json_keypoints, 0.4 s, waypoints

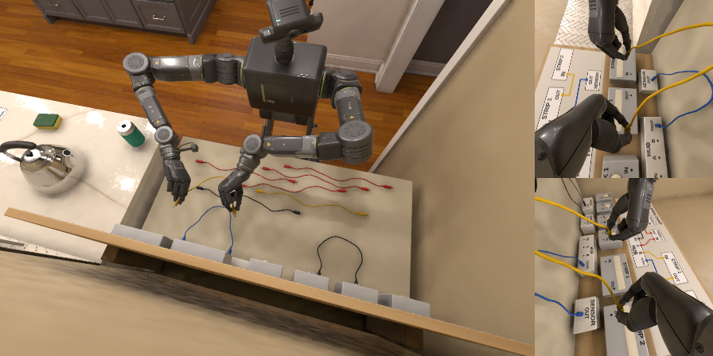R 574 -258 177, 81 -3 -58, 36 82 45, 2, tips 12 34 124, 16 57 126, 6 44 68, -10 41 61, -21 40 55. L 561 -62 179, 71 25 -66, -52 82 -24, 2, tips 13 -34 125, 16 -57 126, 6 -44 68, -10 -42 61, -22 -40 55. Base. Camera 783 148 1013, -39 -13 -91, -24 97 -4
{"right": {"points": [476.6, -253.8, 247.1, 570.0, -266.6, 172.1, 577.8, -248.8, 181.8], "thumb": [12.1, 34.0, 124.2], "index": [15.8, 57.3, 126.0], "middle": [6.4, 44.1, 68.3], "ring": [-9.6, 41.1, 60.6], "little": [-21.2, 40.5, 55.0]}, "left": {"points": [476.0, -92.9, 258.2, 555.1, -53.5, 176.2, 566.4, -71.2, 181.5], "thumb": [12.7, -33.8, 124.5], "index": [15.8, -57.1, 125.8], "middle": [6.3, -43.7, 68.3], "ring": [-9.7, -41.7, 60.8], "little": [-21.6, -39.8, 55.1]}, "base": [0.0, 0.0, 0.000]}

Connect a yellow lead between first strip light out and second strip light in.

{"right": {"points": [524.2, -281.8, 234.4, 618.4, -271.5, 160.1, 621.6, -254.0, 169.3], "thumb": [14.2, 40.0, 123.2], "index": [16.5, 52.5, 124.5], "middle": [6.4, 44.0, 68.1], "ring": [-9.7, 41.3, 60.6], "little": [-20.9, 40.4, 54.8]}, "left": {"points": [521.5, -140.6, 242.3, 612.8, -134.5, 164.1, 617.5, -152.8, 170.6], "thumb": [14.0, -40.4, 122.8], "index": [16.6, -51.1, 123.9], "middle": [6.3, -43.5, 69.4], "ring": [-9.7, -41.8, 60.7], "little": [-21.4, -39.8, 55.0]}, "base": [-0.1, 0.4, 0.000]}
